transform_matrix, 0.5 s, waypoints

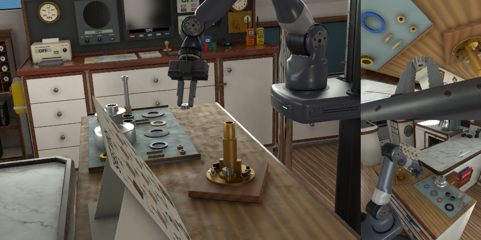R 547 229 1020, 23 44 -87, -89 46 -1, 22. Base. Camera 784 1475 1368, -17 -94 -30, -98 19 -6
matrix: -0.393 -0.889 0.235 0.547 -0.774 0.457 0.437 0.229 -0.496 -0.010 -0.868 1.020; gripper: 0.022
base: 0.000 0.000 0.000

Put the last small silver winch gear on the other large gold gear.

matrix: -0.243 -0.959 0.143 0.477 -0.831 0.282 0.479 0.399 -0.500 -0.002 -0.866 0.972; gripper: 0.016
